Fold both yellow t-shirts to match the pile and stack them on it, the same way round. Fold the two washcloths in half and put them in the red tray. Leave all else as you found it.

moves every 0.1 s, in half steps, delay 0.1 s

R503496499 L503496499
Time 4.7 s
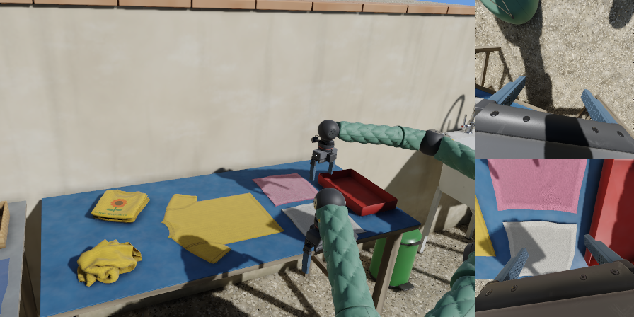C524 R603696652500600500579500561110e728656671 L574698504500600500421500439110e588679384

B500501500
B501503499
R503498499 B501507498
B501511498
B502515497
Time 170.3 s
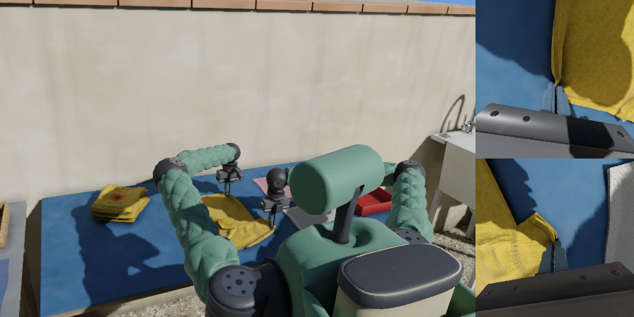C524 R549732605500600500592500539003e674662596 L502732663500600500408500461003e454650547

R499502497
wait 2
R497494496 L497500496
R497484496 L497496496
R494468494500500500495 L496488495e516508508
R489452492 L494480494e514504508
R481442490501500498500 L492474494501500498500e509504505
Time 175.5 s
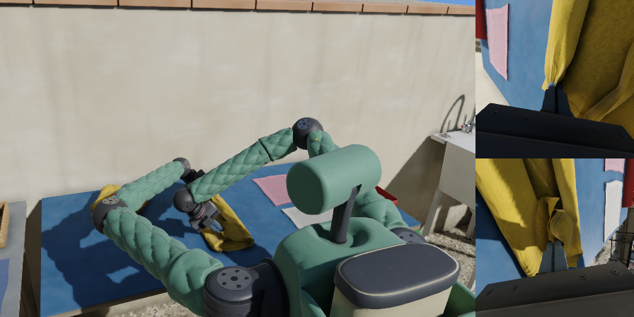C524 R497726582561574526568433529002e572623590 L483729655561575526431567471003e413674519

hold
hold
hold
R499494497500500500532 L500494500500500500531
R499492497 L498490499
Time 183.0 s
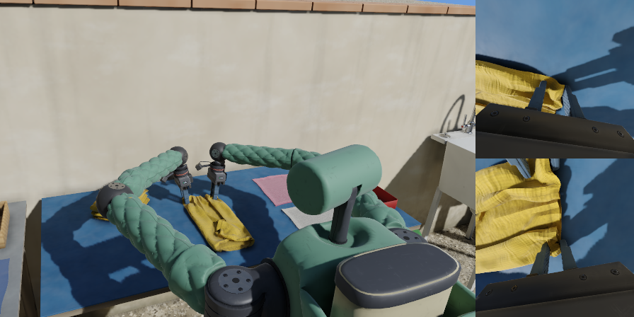C524 R485732655492598484461512591021e603663606 L455732644517598496461511592033e416662523

R502502496498502499490 L503504495496500500490
R502502496498502499494 L503504495498500499490
R501502498500500500494 L502502496498500499490
R501502498500500500494 L502502496498500499490
L502502496498500499490
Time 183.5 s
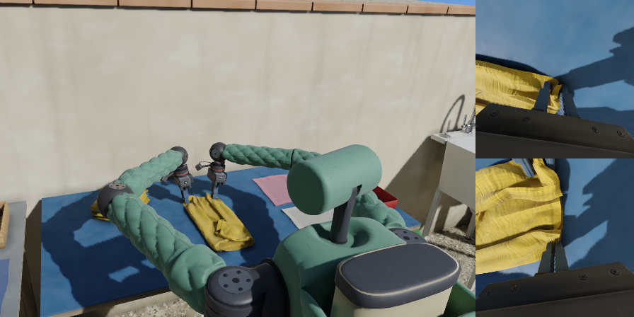C524 R485732654492598484461512591004e603663606 L455732644517598495461512592014e417662523

L501502498500500500493
L501502498500500500494
hold
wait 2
R504492497 L502494496
R505482496 L503482495
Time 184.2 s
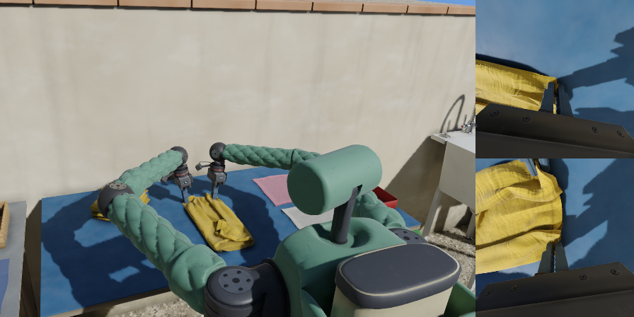C524 R485732654492598484461512591004e603663606 L455732644518598494462512591006e417662523

R505462491e489492499 L505464491500500500490e510490507
R508446486e494480499 L507444488e509480505
R510436481e498478499 L510434481e504478500
R513438475e501486498 L513436475502500501500e500482500
R512440473502500501500e507484499 L514440474
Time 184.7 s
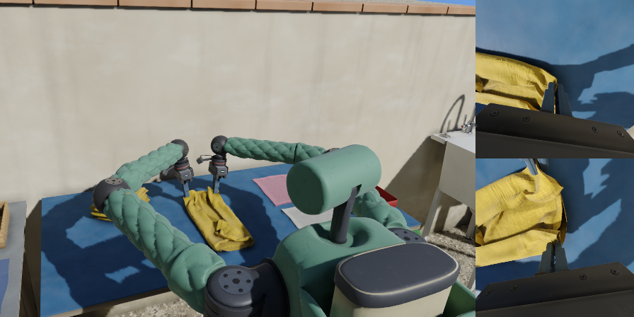C524 R487721651492598484461512591004e606657606 L457721640518598494461512591004e415656521

R516448470504500502500e513484500 L516446470504500502500
R519450465505500503500e522484501 L519450465506500501500
R522452459507500504500e527484501 L522450459508500502500
R523456458507500504500e530486500 L522458455508500502500
R523462453507498504500e530492500 L523462453507500504500
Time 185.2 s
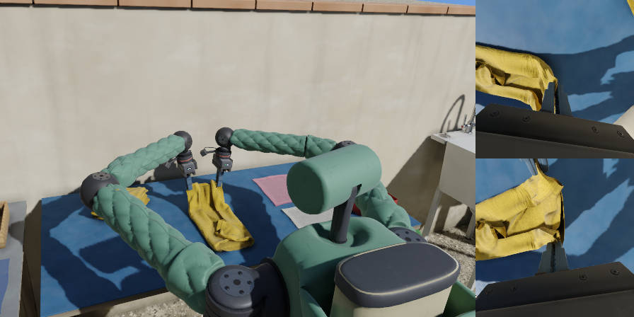C524 R491708643490599489461507592004e616649606 L461708632516599500461507592004e409648514

R524466451506498506500e532490499 L524466451509500505500
R525470452508500506500 L526470451510500503500
R526474451511500506500 L526470448512500502500
R526474448512500507500 L526474448513500505500
R526476448512500507500 L526478448513500505500
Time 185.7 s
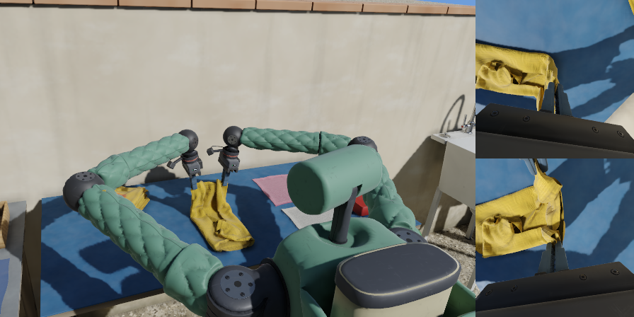C524 R497701630485599497461497592004e628644605 L467700619513599509461496592004e401643503

R527480449512500507500e534490496 L526480448513500505500e483492473
R527484449512500507500 L527484449513502505500e482492470
R526486446514500508500 L528486447513502505500e485496474
R527492444514500508500 L527492444515500506500e485502474
R526496446512498507500 L527496444515500506500e485502474
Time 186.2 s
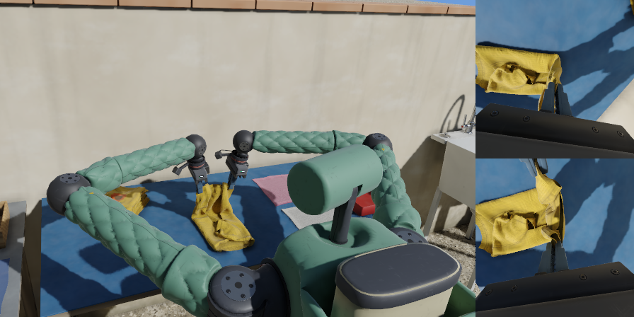C524 R504697617479597510462483591004e641639603 L474697605508597522462483591004e395640493

R528500447512498507500 L527500444513500505500e485502474
R527504444514500508500 L527502444513500505500
R527504444514500508500 L529504445515500506500
R526504446512500507500 L527504444515502506500
R528506447514500508500 L527506444516502504500
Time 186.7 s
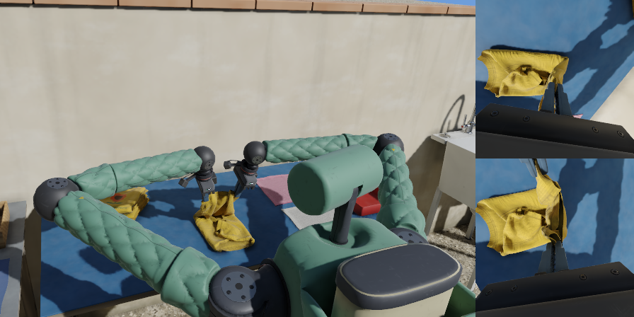C524 R510698603472594521463469587004e650638601 L481698591503594535463469588004e390639484

R526510446514500508500e521504495 L526510446516500504500e488506480
R526514448515498506500 L527514449515500506500
R526520451515498506500 L525520450517500507500
R524526454516500508500 L523526453517500507500
R522530455516500508500 L524530456515500506500
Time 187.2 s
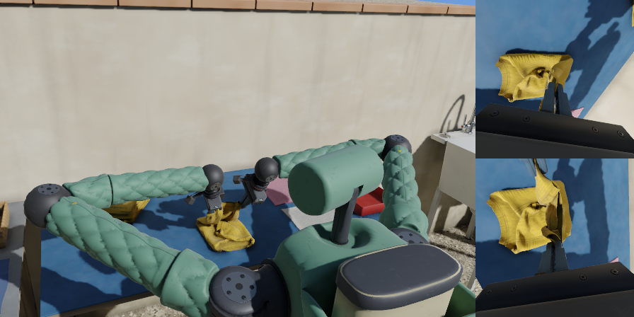C524 R517702590466588534464455582004e657639599 L487702578499588548465454582004e387640478

R520536458514500508500 L522536459515502506500
R518540462514500508500 L518542462515502506500
R517546468512500507500e497534505 L515548467513500505500e497536505
R515552472509500505500e494536506 L515552472512500504500e501536512
R511550479507500504500e492540507 L511552479510500503500
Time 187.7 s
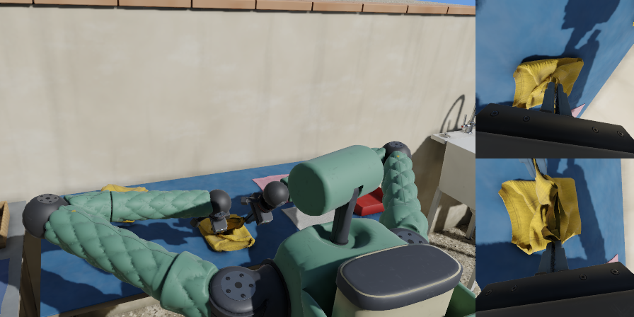C524 R522713580461581544468443576004e658646600 L492713568495581559468443576004e386648477

R509550482507500504500e490542506 L509550482508500502500
R506540489505500503500 L507540488
R504524493504500502500 L504524493504500502500
R502508496
L502502496
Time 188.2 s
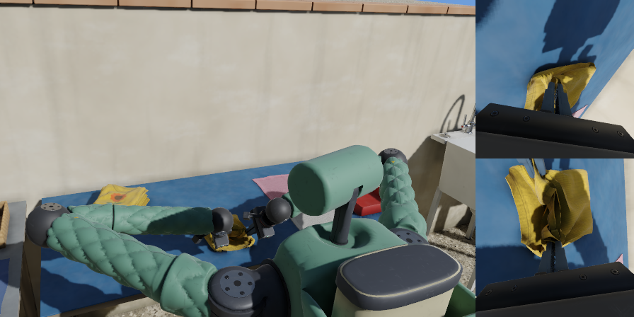C524 R523723577459577548470439573004e657653602 L493724565494577563469438573004e385655478

hold
hold
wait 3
R499498497505498503500 L499498497506500501500
R497500496509498505500 L498500495510502503500
R496502495511498506500 L498502492512502504500
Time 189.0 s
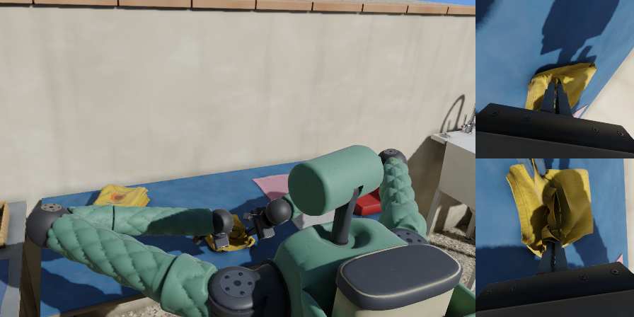C524 R523724577458577549470437572004e657654602 L493724565494576564469437572004e385656478

R496500495510500507500 L498500492512502504500
R497500496506500506500 L500500496508500502500
R499498497 L501498498
hold
hold
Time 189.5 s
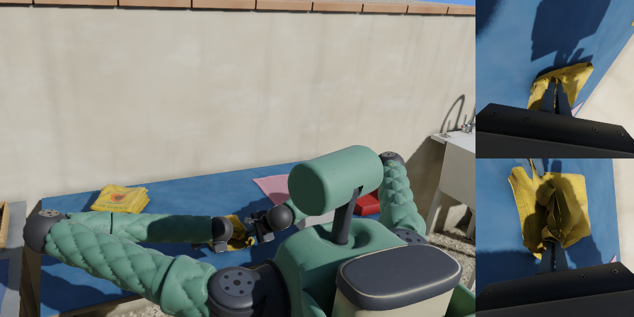C524 R522724577455572553472432568004e656657602 L492725564493571570471432567004e384659476

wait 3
R502496496500500500526 L501494498500500500526
R502494496 L502492496
R502490496 L503492495
R503490495 L504492493
R507490488496500498500 L507490488496500498500
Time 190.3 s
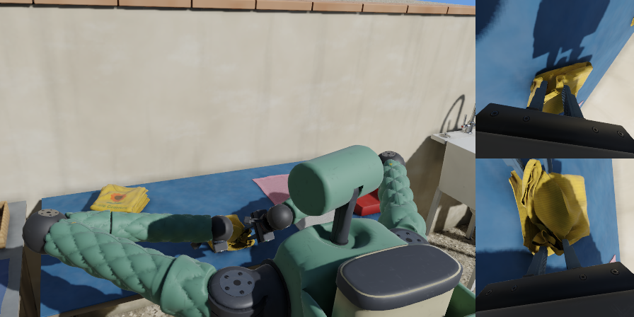C524 R522723576455572553472432568030e656657602 L492724564493572570471432567030e384659476

R511488479491500495500 L509488480491500495500
R516480470484500492500 L512480470483500493500e502472496
R517472468476500490500 L513472466475500491500
R511462483473500488500e515456492 L506460480472500489500
R503456506472500485500 L496456503470500488500
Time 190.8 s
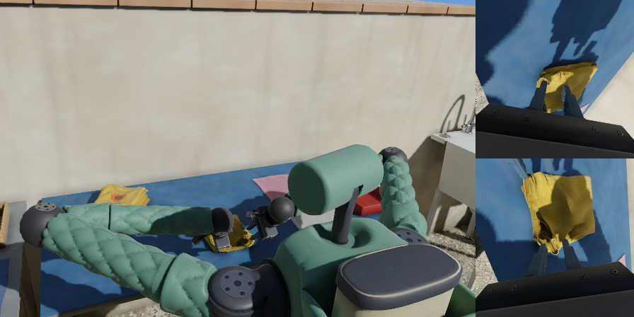C524 R525719570460581543468444576030e657652601 L495719557497581559468444576030e384653475

R495448527474502486500 L488450523471498491500
R489446537474502486500 L481446535471498491500
R485454544474502486500 L479452543471500491500
R480462550474500486500 L478460550472500489500e512478520
R477476556474500486500 L476478553472498492500e514488533
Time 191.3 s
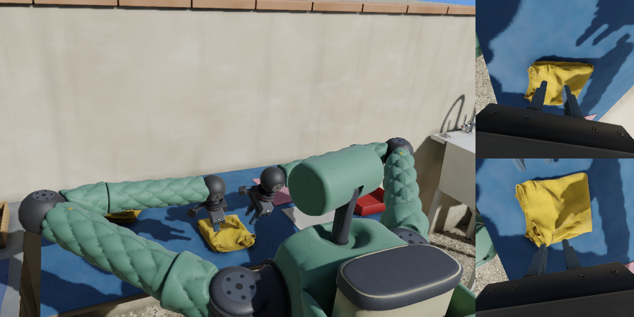C524 R522707579471593522463468587030e659641599 L490707565504593536463468588030e385643474

R477492560476500485500 L474492557474498493500e517502541
R474502561478502486500 L474500561474500493500e518508546
R474504561480502487500 L474504561476500494500e521510550
R474504561482500488500 L474506561478500495500e524512553
R475508559482500488500 L473508558480500496500e525516554
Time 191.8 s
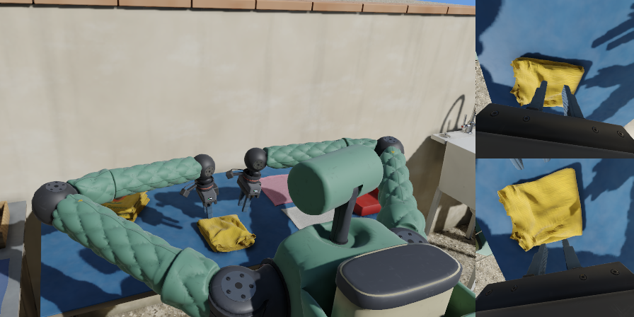C524 R516706596484599501461493592030e651641601 L483706581511599513461493592030e389641483

R474514557482500491500 L474512557482500495500e525520552
R476514553484500492500 L477514556484498496500e526520553
R483512541490500493500 L485512542488498498500
R490508524496500495500 L491506525492500498500
R497500510 L495502509
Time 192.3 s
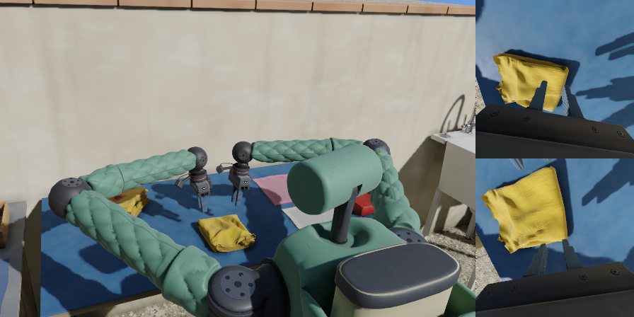C524 R510710609492599488461509592030e640645604 L477710595514599498461508592030e395644494

R500496500
hold
hold
R502508501498500499512 L500508500500500500512
R501520503496500498500 L500520500498500499500
